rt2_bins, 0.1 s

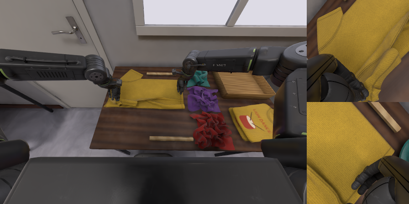R 497 -158 826, -54 -2 -84, 84 2 -54, 22, tips 12 22 104, 18 57 105, 3 57 105, -10 57 102, -24 58 92. L 412 186 873, -44 5 -90, -89 10 44, 0, tips 11 -39 104, 18 -39 104, 5 -46 108, -11 -38 102, -23 -40 91. Base. Head 0 58. Camera 123 0 1310, 53 0 -85, 0 -100 0

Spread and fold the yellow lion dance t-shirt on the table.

0 128 128 128 128 128 128 186 128 128 128 128 128 128 128 128 128 128 128 128 128 128 128 128 128 128 128 128 128 254 128 128 128 128 128 128 128 128 128 128 128 128 128 128 128 128 128 128 128 128
